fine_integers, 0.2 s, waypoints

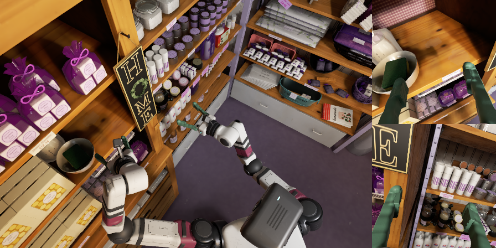R 570 170 1439, 73 68 -7, 68 -73 0, 100. L 404 471 1550, 77 44 -47, 49 -87 0, 92. Camera 20 259 2314, 49 -7 -87, -18 -98 -2
56983,16974,143934,-18523,-7242,-17261,10000,40399,47117,155028,-24011,-6314,-14475,9174

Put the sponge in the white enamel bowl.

done
